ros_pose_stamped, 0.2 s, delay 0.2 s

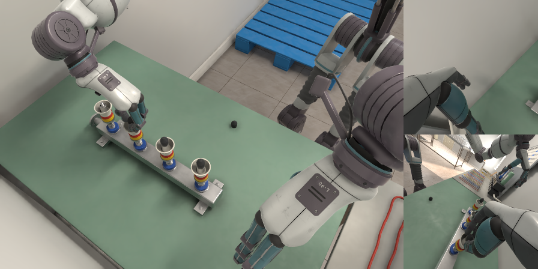R 756 -196 186, 1 0 -100, -29 96 0, 13, tips 22 37 154, 34 70 155, 9 69 155. L 729 242 323, 0 0 -100, -100 0 0, 119, tips 21 13 152, 30 -130 154, 6 -130 154. Base. Camera 900 271 794, -35 -43 -83, -77 64 -2
right_pose: {position: {x: 0.7557, y: -0.1961, z: 0.1865}, orientation: {x: -0.144, y: 0.990, z: 0.001, w: 0.005}}
right_gripper: {position: 0.0125}
right_thumb: {thumb_x: 0.0218, thumb_y: 0.0367, thumb_z: 0.1535}
right_index: {index_x: 0.0338, index_y: 0.0705, index_z: 0.1548}
right_middle: {middle_x: 0.0087, middle_y: 0.0688, middle_z: 0.1548}
left_pose: {position: {x: 0.7293, y: 0.2418, z: 0.3229}, orientation: {x: -0.707, y: 0.707, z: 0.000, w: 0.000}}
left_gripper: {position: 0.1190}
left_thumb: {thumb_x: 0.0214, thumb_y: 0.0135, thumb_z: 0.1519}
left_index: {index_x: 0.0300, index_y: -0.1296, index_z: 0.1536}
left_middle: {middle_x: 0.0058, middle_y: -0.1301, middle_z: 0.1545}
base: {forward: 0.0000, left: 0.0000, turn_left: 0.000}

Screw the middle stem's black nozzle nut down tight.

right_pose: {position: {x: 0.7559, y: -0.1956, z: 0.1862}, orientation: {x: -0.143, y: 0.990, z: -0.001, w: 0.003}}
right_gripper: {position: 0.0000}
right_thumb: {thumb_x: 0.0222, thumb_y: 0.0486, thumb_z: 0.1505}
right_index: {index_x: 0.0327, index_y: 0.0654, index_z: 0.1528}
right_middle: {middle_x: 0.0088, middle_y: 0.0633, middle_z: 0.1527}
left_pose: {position: {x: 0.7294, y: 0.2419, z: 0.3226}, orientation: {x: -0.707, y: 0.707, z: 0.000, w: 0.000}}
base: {forward: -0.0001, left: -0.0001, turn_left: 0.000}
